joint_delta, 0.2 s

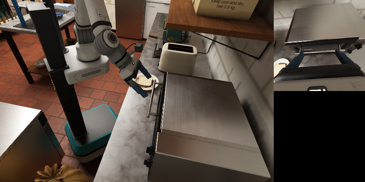R joints 98 20 112 65 39 77, 108 -574 1121, 51 -48 -72, -69 -72 -2, 110. Torso joints 567. Camera -214 -952 1525, 44 60 -67, 83 -55 5

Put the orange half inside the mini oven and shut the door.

R521468507465527526500
